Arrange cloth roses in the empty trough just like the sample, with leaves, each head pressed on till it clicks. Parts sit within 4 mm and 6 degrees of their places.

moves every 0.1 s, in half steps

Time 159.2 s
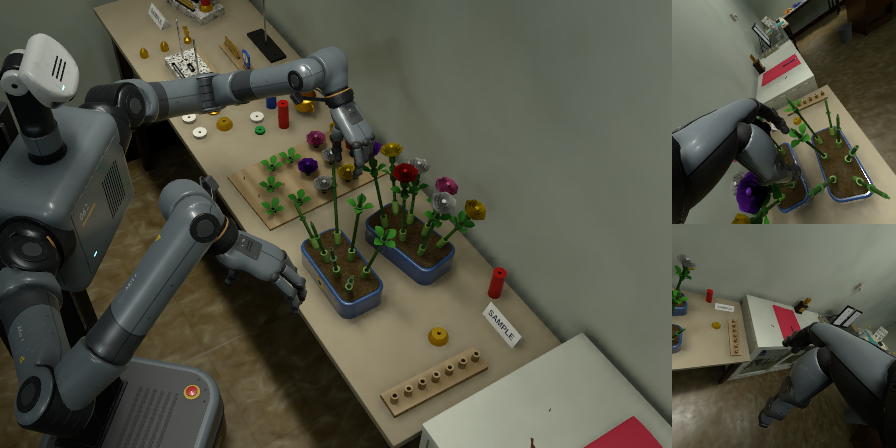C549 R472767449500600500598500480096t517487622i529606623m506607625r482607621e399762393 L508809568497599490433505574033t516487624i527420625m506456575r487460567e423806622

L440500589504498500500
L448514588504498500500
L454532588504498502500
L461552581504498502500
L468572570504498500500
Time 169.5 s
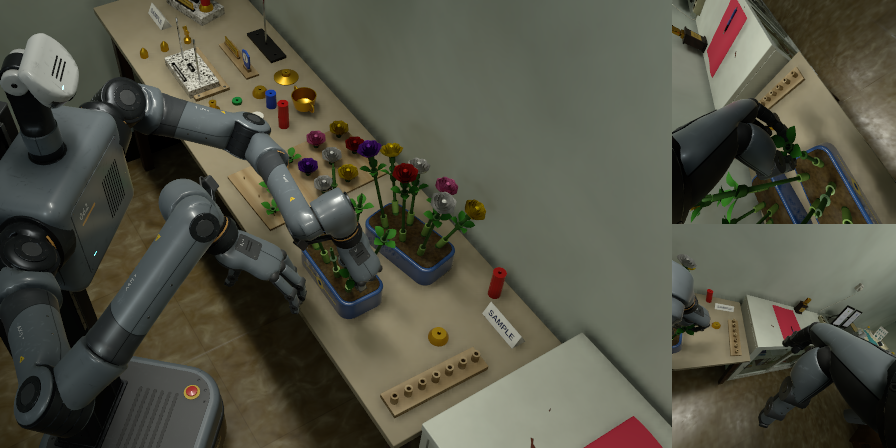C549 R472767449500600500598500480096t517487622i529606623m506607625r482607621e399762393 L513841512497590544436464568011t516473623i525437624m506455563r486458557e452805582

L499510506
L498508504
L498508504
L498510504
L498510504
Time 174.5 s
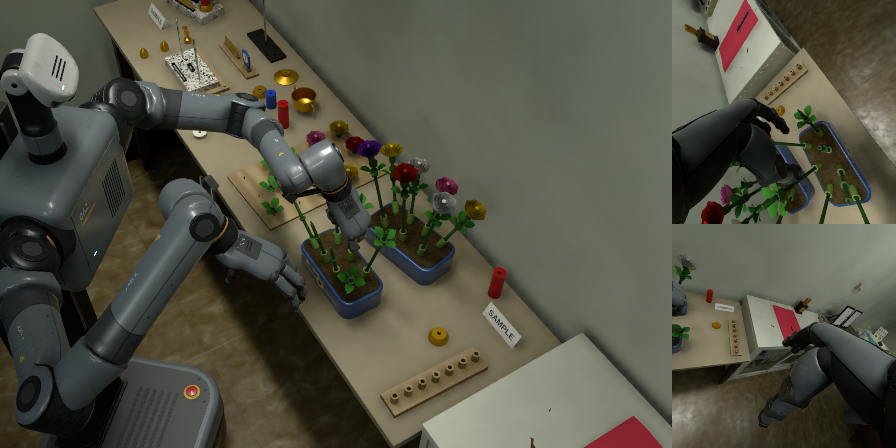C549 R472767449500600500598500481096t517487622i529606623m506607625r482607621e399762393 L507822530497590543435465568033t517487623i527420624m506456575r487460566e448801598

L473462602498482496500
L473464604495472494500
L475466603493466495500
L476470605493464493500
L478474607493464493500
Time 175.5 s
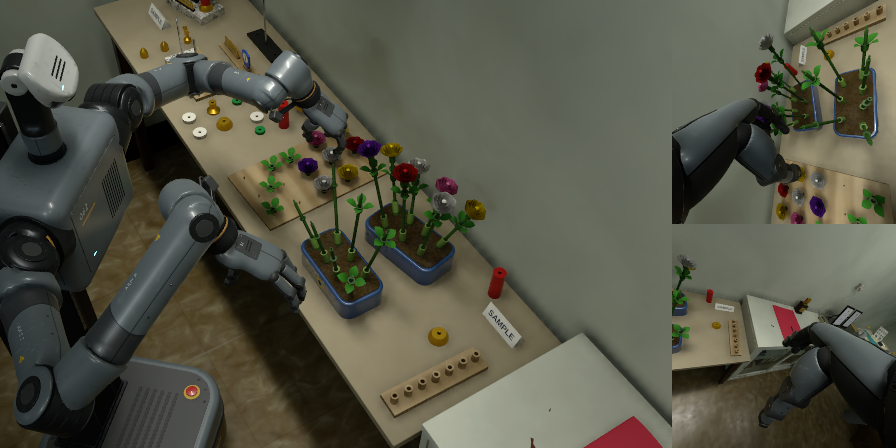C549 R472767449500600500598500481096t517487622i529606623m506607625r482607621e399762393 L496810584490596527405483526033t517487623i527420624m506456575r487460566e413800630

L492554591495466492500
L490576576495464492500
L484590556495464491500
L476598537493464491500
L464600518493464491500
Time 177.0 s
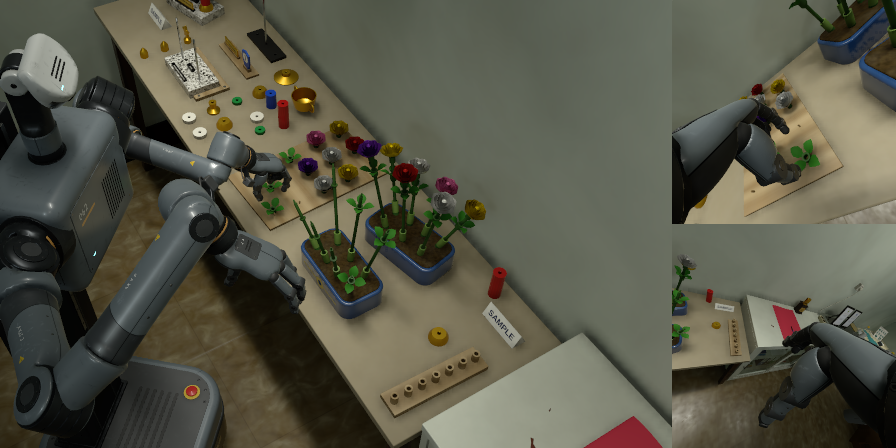C549 R472767449500600500598500481096t517487622i529606623m506607625r482607621e400762393 L462871602501600500419500441033t517487623i527420624m506456575r487460566e354824611

hold
hold
hold
hold
hold
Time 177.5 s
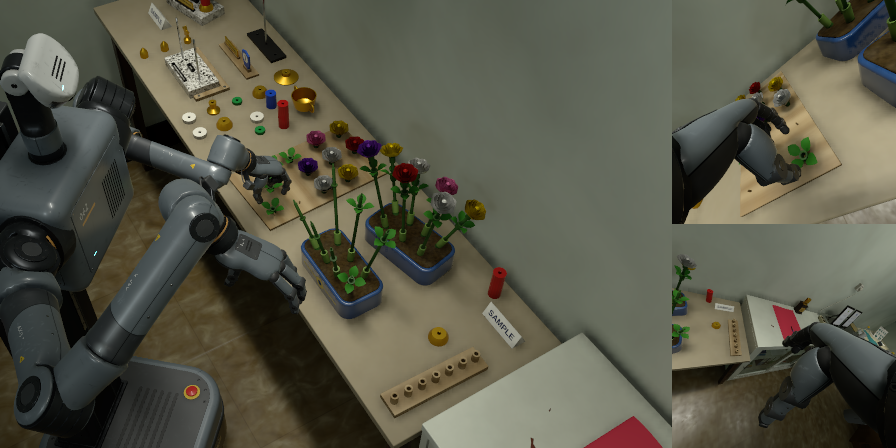C549 R472767449500600500598500480096t517487622i529606623m506607625r482607621e399762393 L462873602500600500419500441033t517487623i527420624m506456575r487460566e354824610

L502516498500498500500
L502532496
L500538496
L500538498e504502498
L500536500
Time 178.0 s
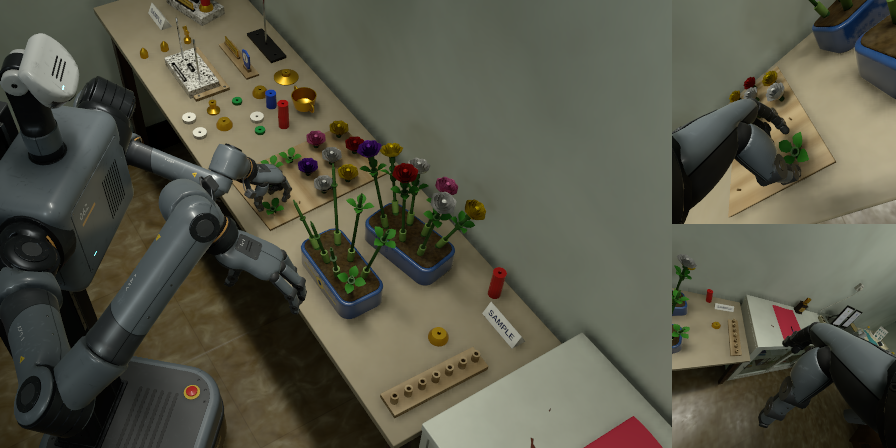C549 R472767449500600500598500480096t517487622i529606623m506607625r482607621e399762393 L462880601500600500420500440033t517487623i527420624m506456575r487460566e354825609

L500532500
L498518500
L500506500
hold
hold
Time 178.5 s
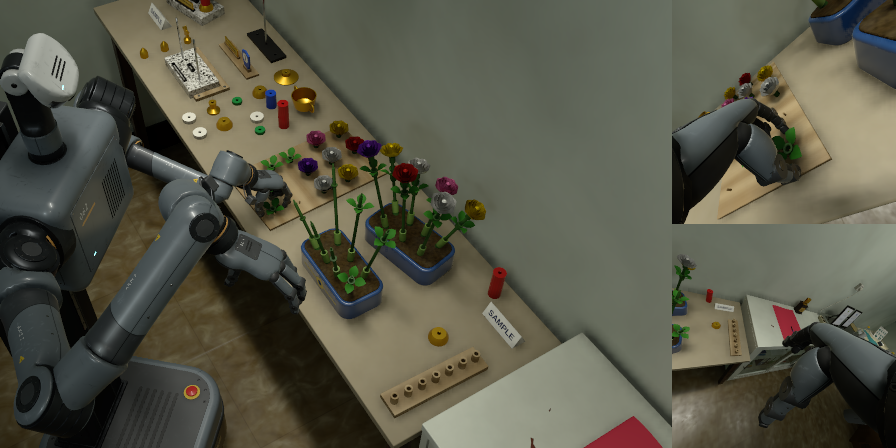C549 R472767449500600500598500480096t517487622i529606623m506607625r482607621e399762393 L462885601500600500420500440033t517487623i527420624m506456575r487460566e354826608

Lt500497500i500502500
Lt500495500i500505500
hold
Lt500496500i500504500
Lt500496500i500504500
Li500504500
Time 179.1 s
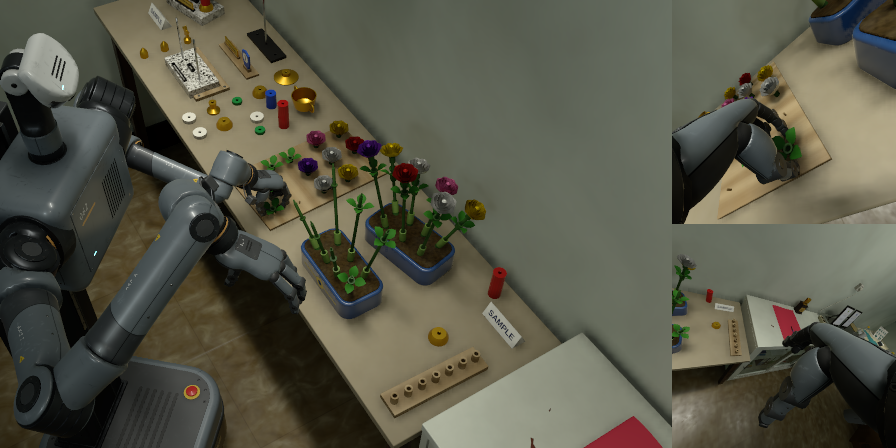C549 R472767449500600500598500480096t517487622i529606623m506607625r482607621e399762393 L462885601500600500420500440024t517482623i526426624m506456575r487460566e354826608

Lt500497500
Lt500496500i500503500
Li500503500
Lt500496500i500503500
Lt500496500i500503500
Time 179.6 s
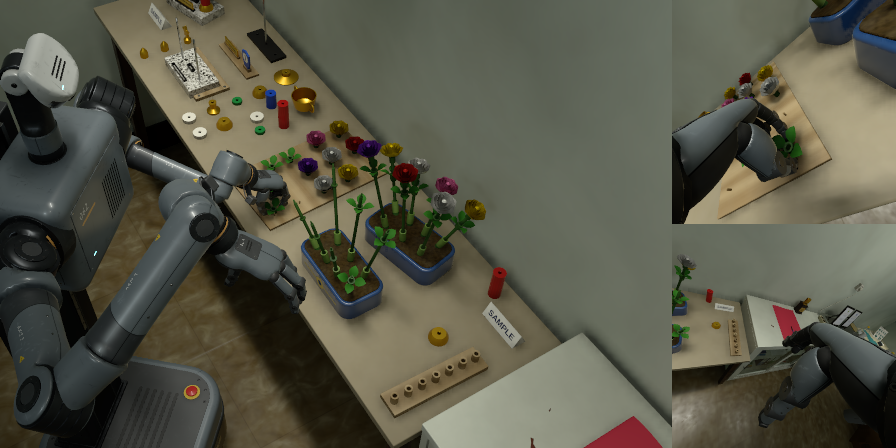C549 R472767449500600500598500480096t517487622i529606623m506607625r482607621e399762393 L462885601500600500420500440017t517477623i526431624m506456575r487460566e354826608

Lt500496500i500503500
Lt500496500i500503500
Lt500499500i500501500
Lt500495499i499505499m500500498r500500498
Lt501491498i500509498m500500497r500500497
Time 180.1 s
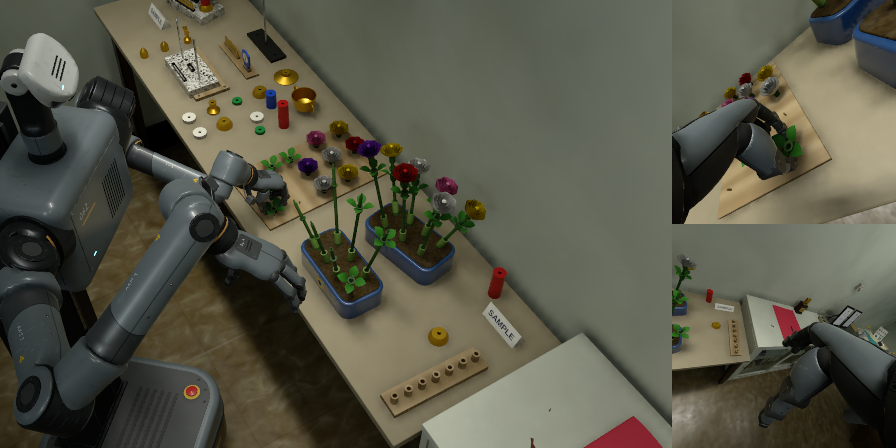C549 R472767449500600500598500480096t517487622i529606623m506607625r482607621e399762393 L462885601500600500420500440012t517473623i525434625m506456574r487460565e354826608

hold
Lt501490498i499509498m500500497r500500497
Lm500500497r500500497
Lm500500497
Li499509497m500500497r500500497
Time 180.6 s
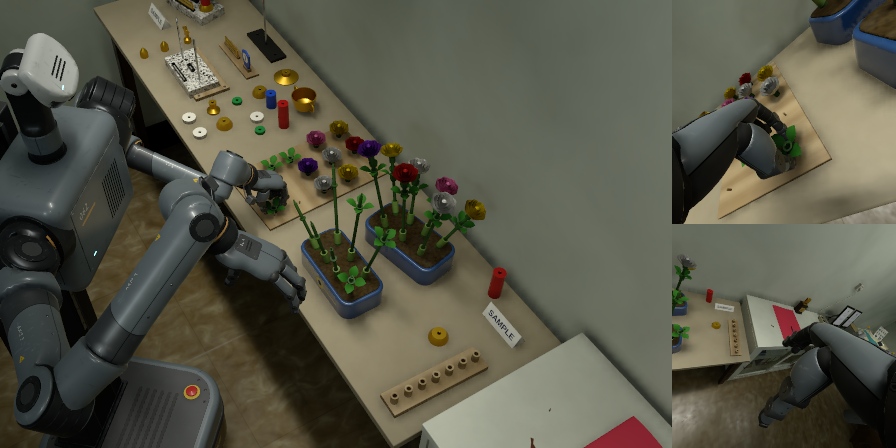C549 R472767449500600500598500480096t517487622i529606623m506607625r482607621e399762393 L462885601500600500420500440010t516472623i525435624m506456569r487460561e354826608

L500496500
L500484500t502491498m500500497r500499497
L504468498
L517452486i499508498m500500497r500499498
L532442476500502502500
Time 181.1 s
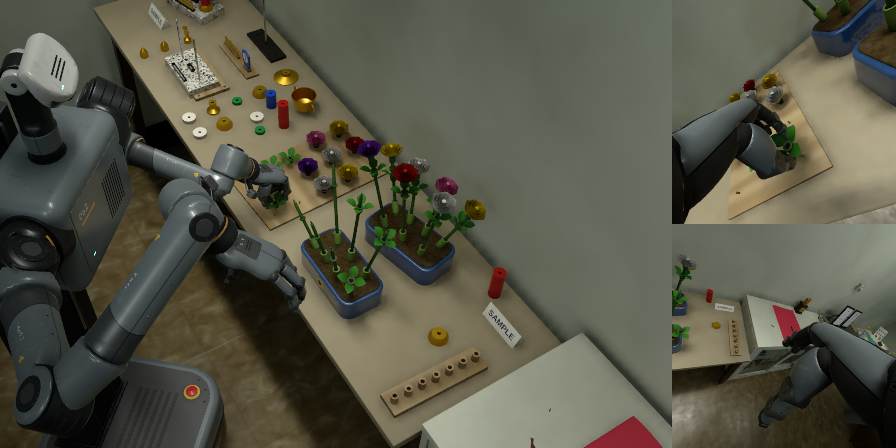C549 R472767449500600500598500480096t517487622i529606623m506607625r482607621e399762393 L464877599500600500420500440009t516472623i525436624m506456565r487458557e356826609

L543434469504510502500
L548428464506520501500m500499499r500499499e559504526
L550422460508528499500e566498531
L550420458508534499500e570496530
L547418454510536501500e575494526
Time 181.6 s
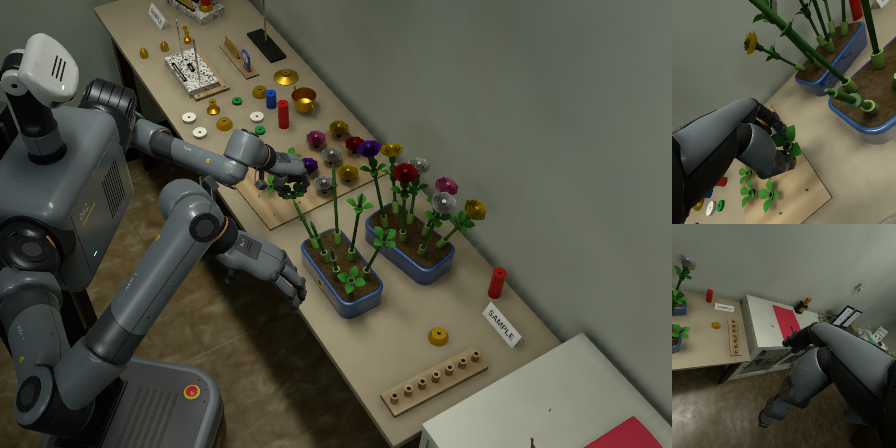C549 R472767449500600500598500480096t517487622i529606623m506607625r482607621e399762393 L476859590501600506410503457010t516471623i525435624m506455564r486457556e372828615

L547418452510536501500e579492521
L540420447510536501500e578490517
L533422440510536499500e580490511
L526432427510536499500e581490505
L521444415508534501500e584490495
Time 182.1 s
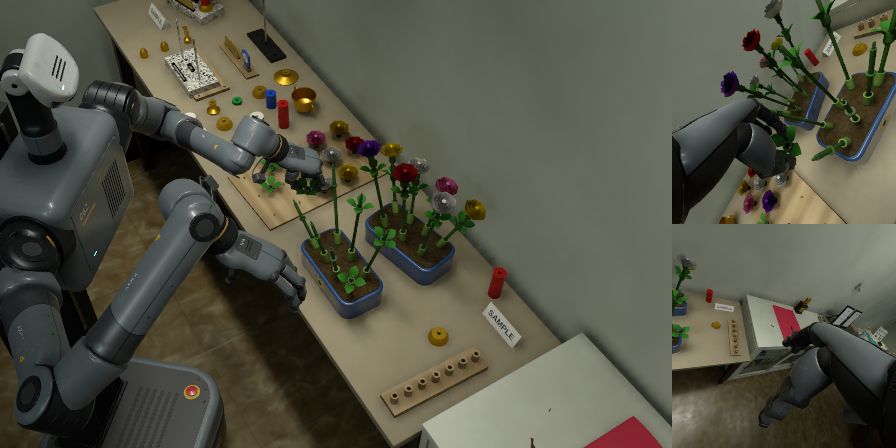C549 R472767449500600500598500480096t517487622i529606623m506607625r482607621e399762393 L486836572505599516400506494010t516471623i525435624m506455564r486457556e394825618

L520456407508534501500
L521466403510536499500
L523472403510536499500
L525474403508534501500
L527476402504522502500
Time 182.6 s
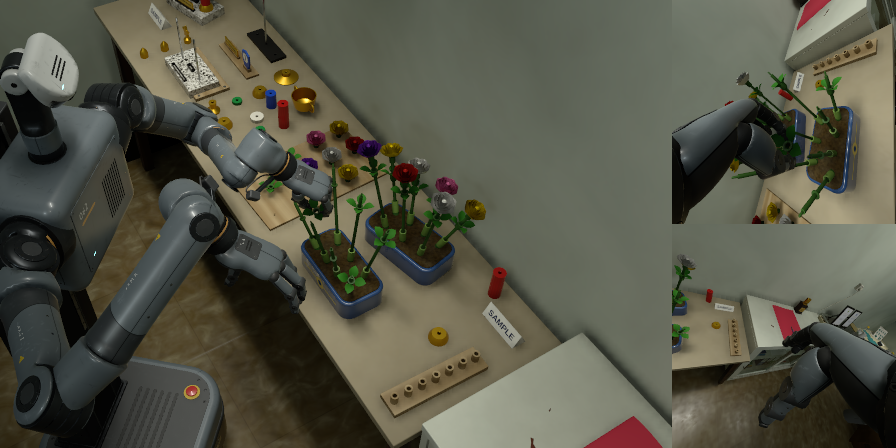C549 R472767449500600500598500480096t517487622i529606623m506607625r482607621e399762393 L492828549511597523403505523010t516471623i525435624m506455564r486457556e417822611

L529478402500510500500
L528480410
L524486423
L517500452
L508512483
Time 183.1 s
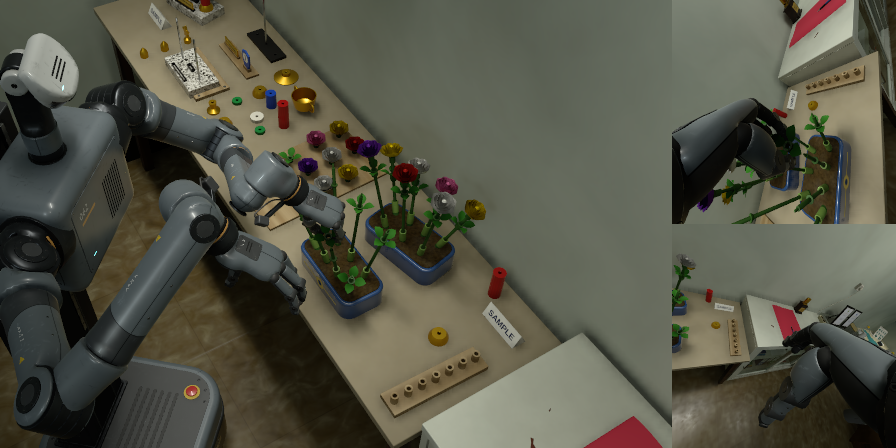C549 R472767449500600500598500480096t517487622i529606623m506607625r482607621e399762393 L499825527511597523404505528010t516471623i525435624m506455564r486457556e434821595

L502512500
hold
hold
hold
L502516504502500502500
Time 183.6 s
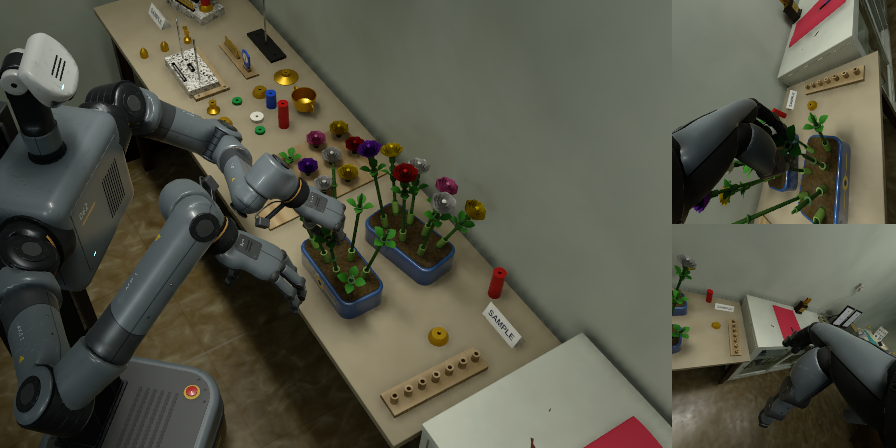C549 R472767449500600500598500480096t517487622i529606623m506607625r482607621e399762393 L499826527512597523404505528010t516471623i525435624m506455564r486457556e433822595

L505532508504498502500
L505536509504498502500
L503532508
L500518504
L500506502
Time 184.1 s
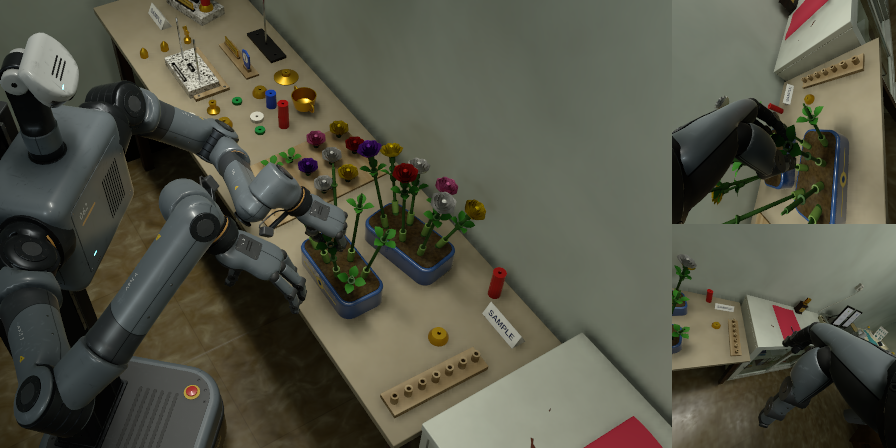C549 R472767449500600500598500480096t517487622i529606623m506607625r482607621e399762393 L500833529510596525404503527010t516471623i525435624m506455564r486457556e431823597

hold
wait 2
L500504502
L500508504
L500510504t503491498i499509498
L500510502
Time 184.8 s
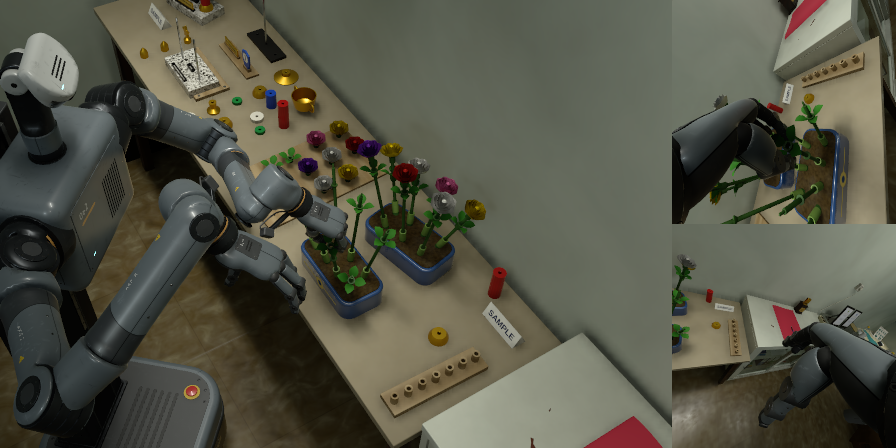C549 R472767449500600500598500480096t517487622i529606623m506607625r482607621e399762393 L500835530510596525404503527010t517471623i525435624m506455564r486457556e430823597

L500512502
L500510504
L502510504
L502510504
L500510504
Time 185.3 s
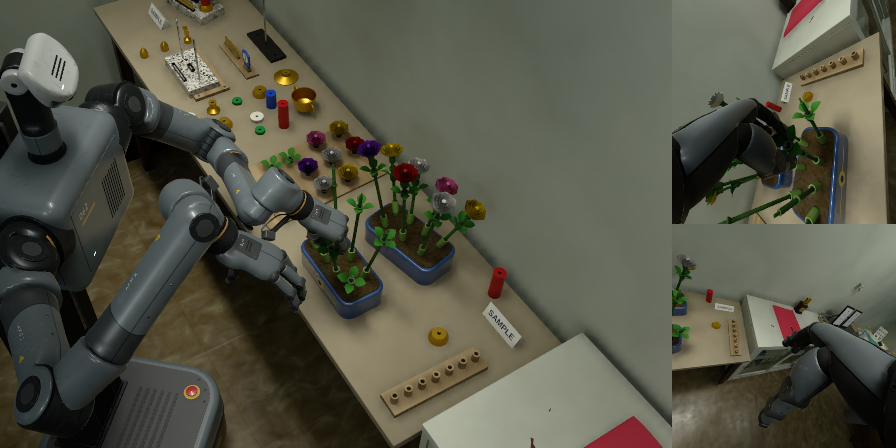C549 R472767449500600500598500480096t517487622i529606623m506607625r482607621e399762393 L500838530510596525404503527010t518472623i525435624m506455564r486457556e428824598

L500510504
L502510504e501496508
L502510502
L500510502
L500510502
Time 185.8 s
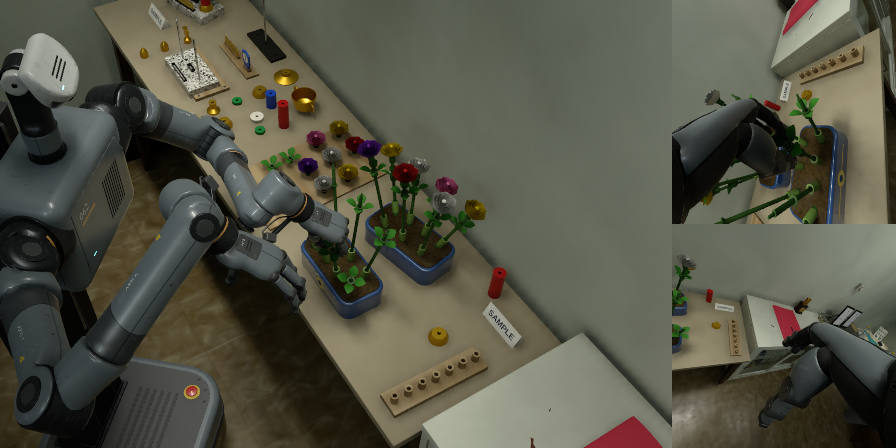C549 R472767449500600500598500480096t517487622i529606623m506607625r482607621e399762393 L501841531510596525404503527010t518472623i525435624m506455564r486457556e428824600

L500510504
L500510504
L500512502
L500512502
L500510502
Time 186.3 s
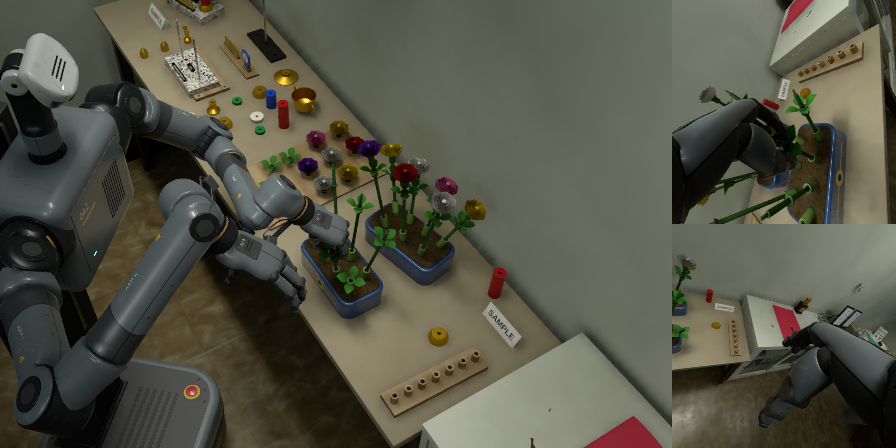C549 R472767449500600500598500480096t517487622i529606623m506607625r482607621e399762393 L501844532510596525404503527010t518472623i525435624m506455564r486457556e427824600

L502508504
L502510504
L500510502
L500510502
L500508502t500491498
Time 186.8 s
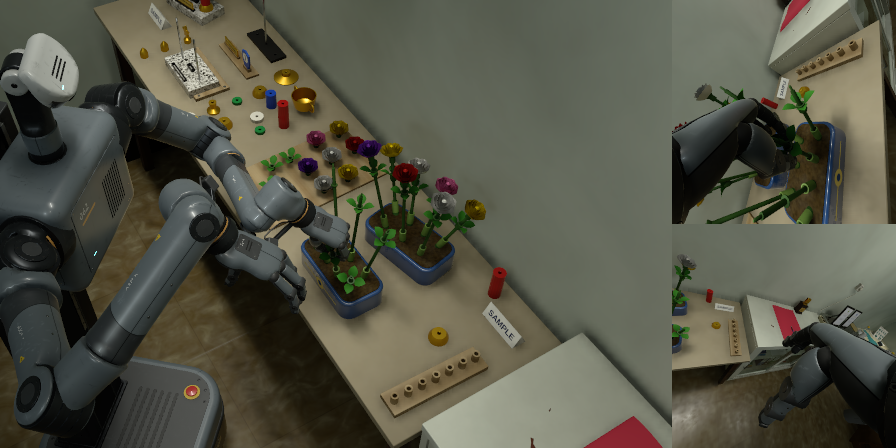C549 R472767449500600500598500480096t517487622i529606623m506607625r482607621e399762393 L501846533510596525404503527010t518472623i525435624m506455564r486457556e426825601

L500508502
L500506502
hold
hold
Lt502493499i500507498
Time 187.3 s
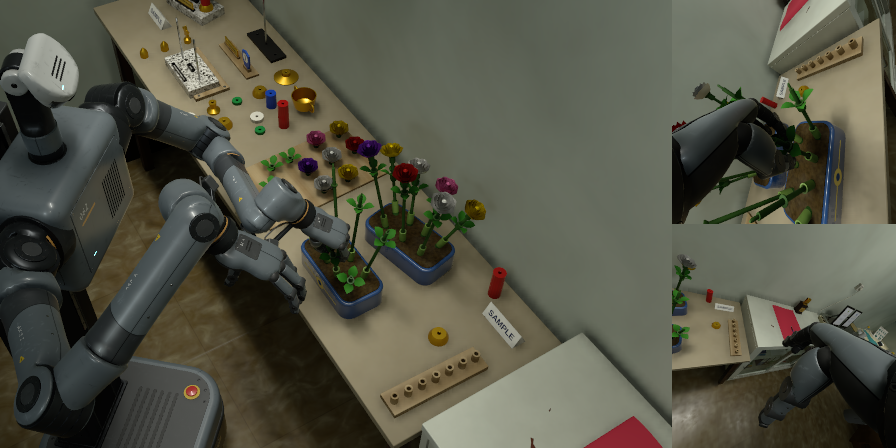C549 R472767449500600500598500480096t517487622i529606623m506607625r482607621e399762393 L501847533510596525404503527010t516471623i525436624m506455564r486457556e425825601

Lt501498500i500502500
Lt500501500i500499500
Lt500501500i500499500
Lt500501500i500498500
Lt500502500i500498500
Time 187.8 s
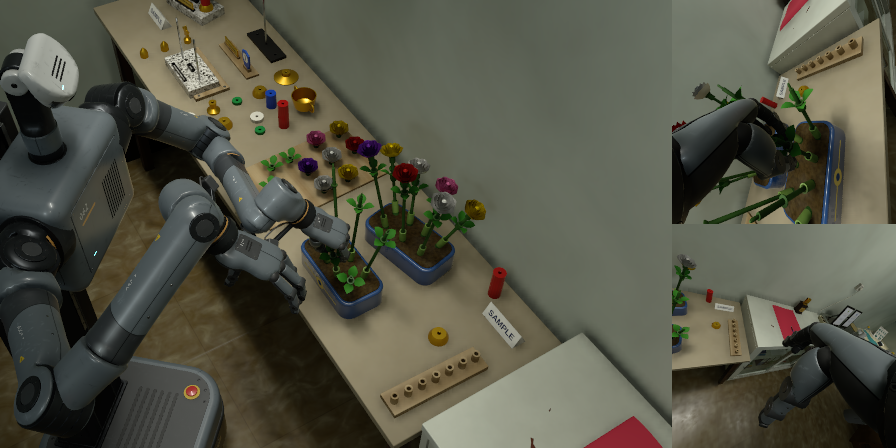C549 R472767449500600500598500480096t517487622i529606623m506607625r482607621e399762393 L501847533510596525404503527013t516474623i525433625m506455564r486457556e425825601

Lt500506500i501494500m500500502r500501502
L500500500t500510500i501490500m500501505r500501505
Li501493500m500500506r500503506
Lm500500506r500502506
Lt501502500m500500506r500501505
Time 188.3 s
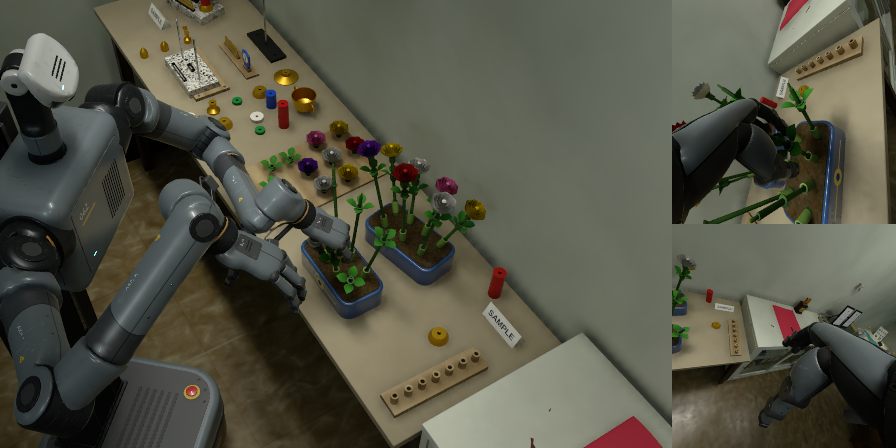C549 R472767449500600500598500480096t517487622i529606623m506607625r482607621e399762393 L501848533510596525404503527027t516483623i526424625m506456571r487460563e425825601

Lr500500504
Lm500500503
hold
Lm500500501
hold
L500496500
L498484496
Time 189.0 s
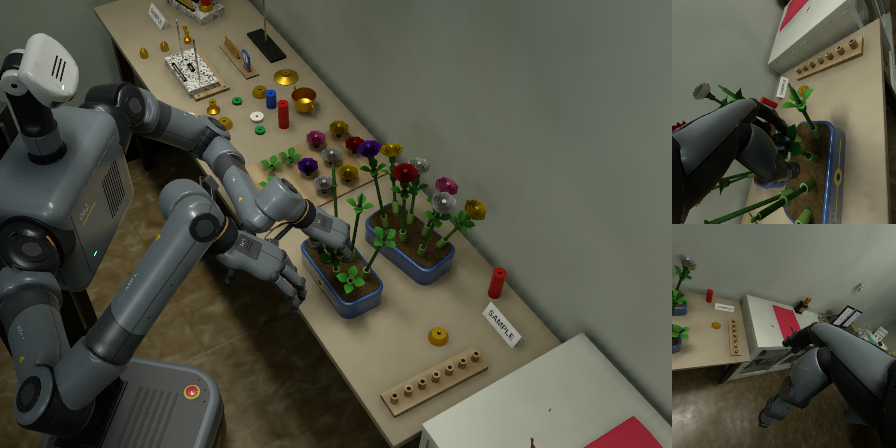C549 R472767449500600500598500480096t517487622i529606623m506607625r482607621e399762393 L501847533510596525404503527027t517484623i526424625m506456575r487460566e425825601

L497470492
L495462491
L495458489
L495458489
L495458491
